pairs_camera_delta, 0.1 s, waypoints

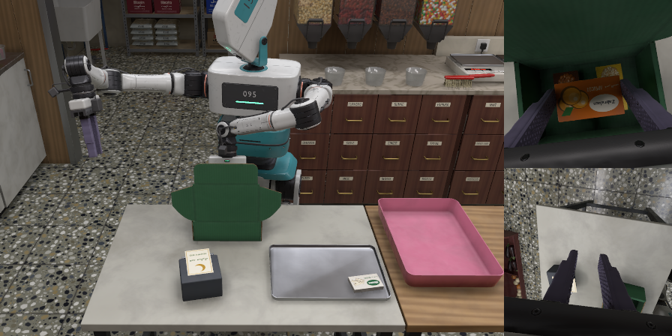R -480 -50 1492, 12 96 24, 4 -25 97, 32. L -86 124 1706, -1 99 13, -100 0 -1, 99. Base. Camera 1072, 1 -87 -50

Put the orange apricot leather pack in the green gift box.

R: position x=+0 y=+0 z=+0 rotation rx=-0.4 ry=-0.1 rz=+0.1 | L: position x=-1 y=+53 z=+19 grip=-2 | base forward=+0 left=+0 turn_left=+0.0
